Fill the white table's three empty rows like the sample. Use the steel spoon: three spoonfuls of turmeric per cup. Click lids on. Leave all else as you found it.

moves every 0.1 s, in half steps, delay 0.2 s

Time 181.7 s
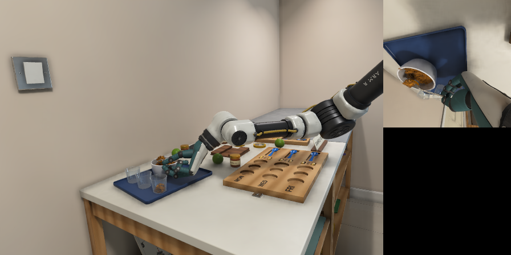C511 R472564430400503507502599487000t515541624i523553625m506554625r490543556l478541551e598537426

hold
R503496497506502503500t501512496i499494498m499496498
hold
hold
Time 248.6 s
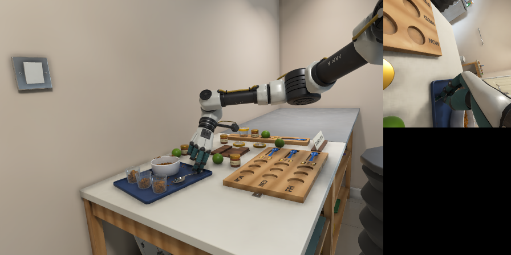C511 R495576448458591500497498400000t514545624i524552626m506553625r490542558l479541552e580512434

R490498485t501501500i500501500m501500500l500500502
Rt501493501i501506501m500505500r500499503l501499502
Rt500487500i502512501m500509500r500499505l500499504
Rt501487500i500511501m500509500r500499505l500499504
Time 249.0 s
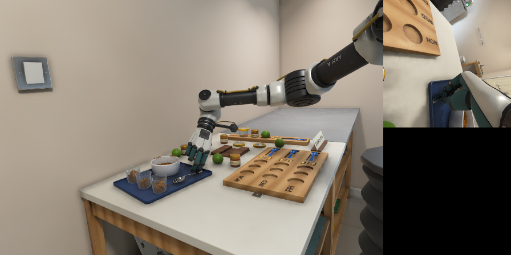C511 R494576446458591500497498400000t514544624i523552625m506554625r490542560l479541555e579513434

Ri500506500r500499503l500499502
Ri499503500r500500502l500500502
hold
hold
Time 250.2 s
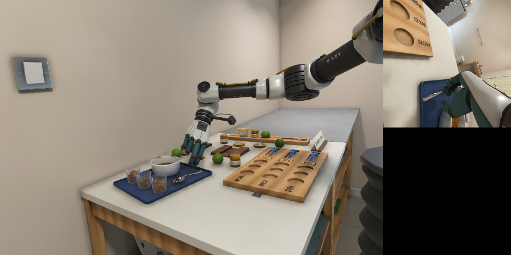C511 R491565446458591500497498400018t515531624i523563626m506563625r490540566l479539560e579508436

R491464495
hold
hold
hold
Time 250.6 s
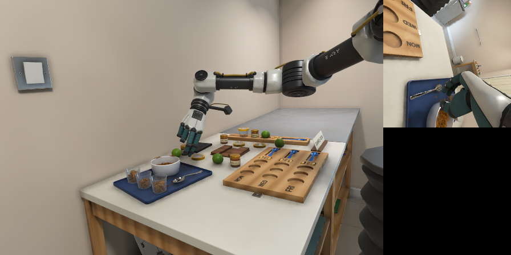C511 R489558445458591500497498400018t515531624i523563626m506563625r490540566l479539560e578506436

hold
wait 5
R487496493496516499500t500497500i500502500m500503500
R471496493494530495500t500485500i500514500m500514500
R463496490491538492500t500478500i500521500m500521500
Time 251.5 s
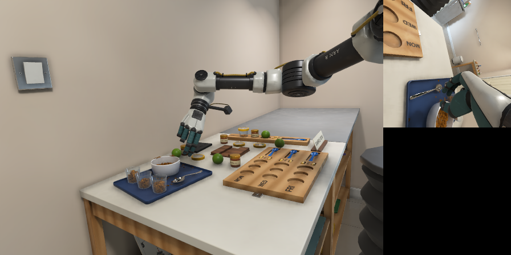C511 R489559445458591500496498400018t515531624i523563626m506563625r490540566l479539560e578506436

R460496490491538492500t500481500i500519500m500518500
R460496490493540493500
R460496490493540493500
R461494492493540493500
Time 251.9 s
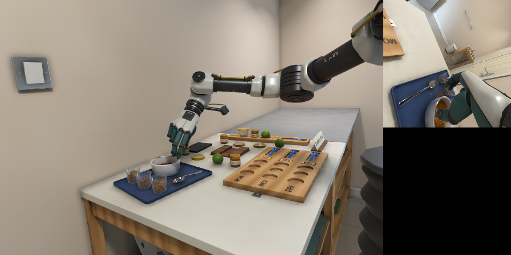C511 R481559444464593504470493405059t515510624i523584626m506584625r490540566l479539560e576509435

R461494492491538492500
R460494493493538493500
R460496493493540493500
R461496492493540493500
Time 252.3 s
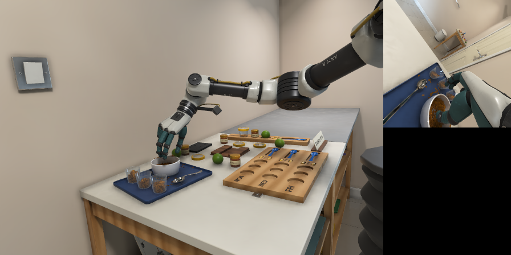C511 R473558443471595508445490417064t515507624i523586626m506586625r490540566l479539560e572514432

R461496492491540492500
R461496492493538493500
R460498493493540493500
R460498493493540493500
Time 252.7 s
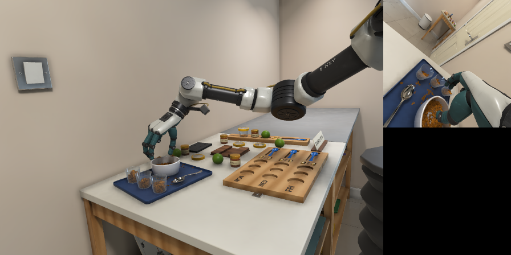C511 R465559442479597509424489436064t515507624i523586626m506586625r490540566l479539560e566520426

R462498494491540492500
R460498493491538492500
R463498493493538493500
R463500493494538492500
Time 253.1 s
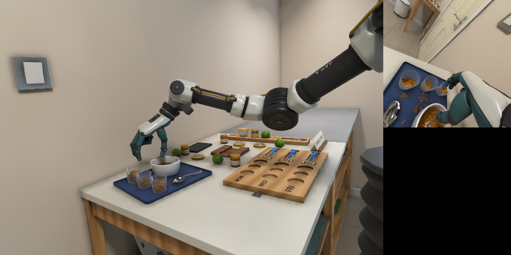C511 R456559442487599508408491461064t515507624i523586626m506586625r490540566l479539560e558525419

R463500493494540492500
R461504492493538493500
R462508494493538493500
R466516496493536493500
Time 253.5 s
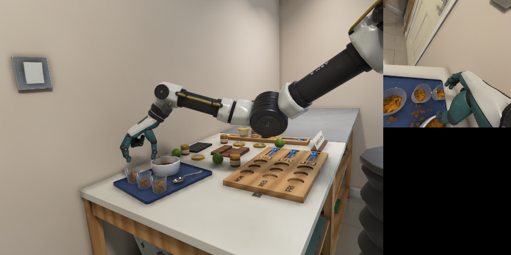C511 R448560440495600505401495488064t515507624i523586626m506586625r490540566l479539560e547527410

R472520495494530495500
R484514496498518496500
hold
hold
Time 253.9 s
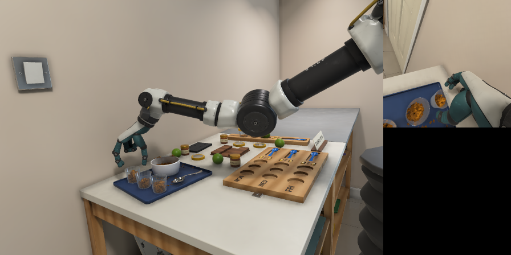C511 R441564440500600500401500511064t515507624i523586626m506586625r490540566l479539560e537524401

R504496498
hold
hold
R503508500
R506520503500500503500
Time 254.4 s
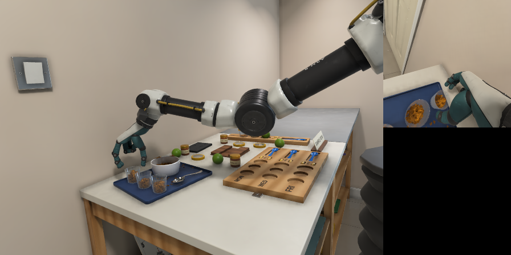C511 R441564440500600500401500512064t515507624i523586626m506586625r490540566l479539560e535524400

R507526501
R506524500
R503512497
R503502497
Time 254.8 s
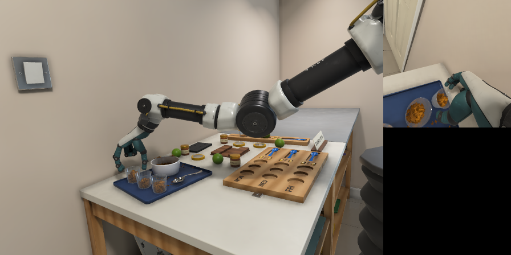C511 R442568440499600500401499512064t515507624i523586626m506586625r490540566l479539560e536525400

hold
Rt500508500i500496500m500494500
Rt500514500i500490500m500488500
Ri500490500m500488500
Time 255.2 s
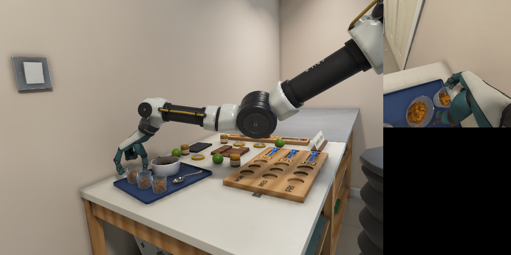C511 R442571440499600500401499512063t515507624i523586626m506585625r490540566l479539560e536525400

Rt500504500i500490500m500495500
Rt500497500m500500499
Rt500502499i500499499m500498499r500500499l500500499
Rt501509499i500499499m500496499r500500498l500500498
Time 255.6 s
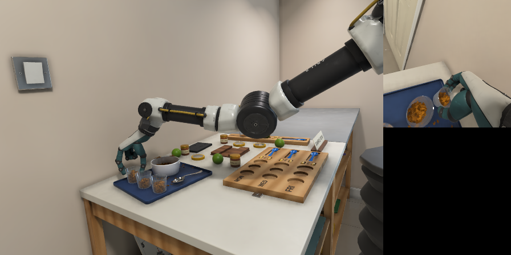C511 R442571440499600500401499512045t515516624i524575626m506576625r490540566l479539560e536525400

Rt501515498i500497499m500494499r500500497l501500497
R503490497t501512498r500500497
R504464496i499494500m500493499r500500497l501501497
R510434490500498500500t500510499r500500497
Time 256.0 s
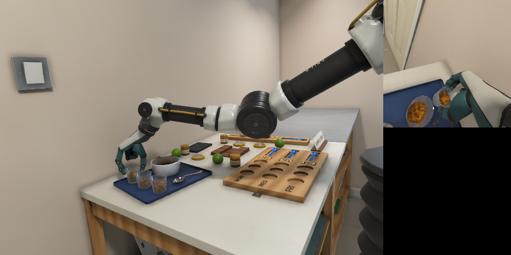C511 R442570440499600500401499512042t516519624i524576625m506575625r490540563l479539557e536525400

R524412474500490500500i499494499r500500497l500500498
R545416454500480500500r500500497l500500498
R563438435500470500500
R576468421499464499500t501512498r500501497l500501498
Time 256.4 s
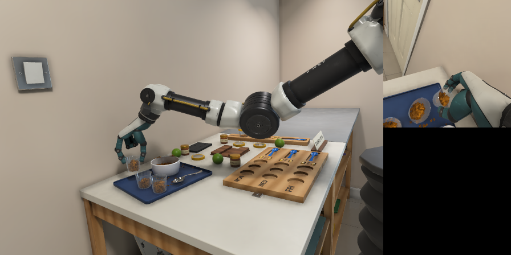C511 R444558437499600500400499508042t515518624i524574626m506574625r490540560l479540555e539526402

R582488412499460499500
R583496411499458499500
R584498409499458499500r499501498l500501498
R583500411499458499500
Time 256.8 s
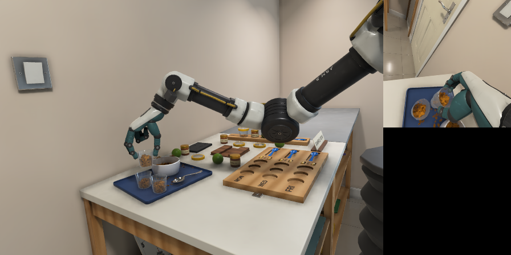C511 R459552421499600501401499483041t515518624i524574625m506574625r491541558l479541552e554532411

R584498409499458499500
R582498409499460499500
R582498409499460499500
R577498414499462499500
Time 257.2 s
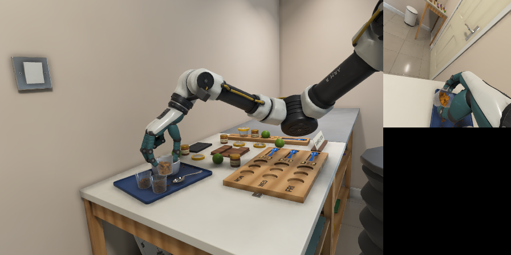C511 R475552404499600501410500456041t515518624i524574625m506574625r490542556l478542551e570531420

R567498428499466499500
R549498444499474499500
R527498468499486499500
hold
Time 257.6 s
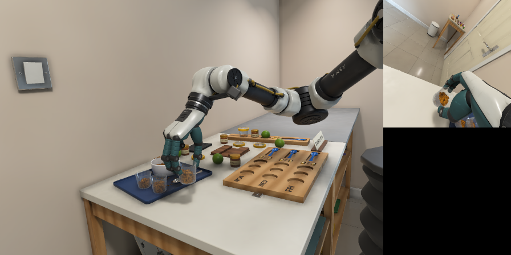C511 R490552388499600501424500435041t515518624i524574625m506574625r490542556l478542551e580525427

hold
hold
hold
hold
